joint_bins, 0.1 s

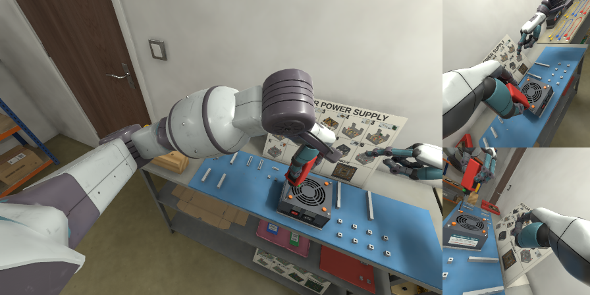R joints 69 74 -69 97 143 -40 -75, 660 -338 1045, 22 42 -88, 43 77 47, 0, tips 44 96 117, 40 136 150, 7 50 80. L joints 70 27 -57 131 46 -97 47, 509 -65 1126, -1 -1 -100, -82 57 0, 36, tips 22 -30 153, 30 -86 154, 6 -86 154. Torso joints 541. Base. Head 20 46. Camera 138 28 1521, 66 24 -72, 34 -94 0

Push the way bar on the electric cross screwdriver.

128 128 128 128 128 128 128 0 128 128 128 128 128 128 128 128 128 128 128 128 128 128 128 128 44 128 128 128 128 128 128 128 128 128 128 128 128 128 128 128
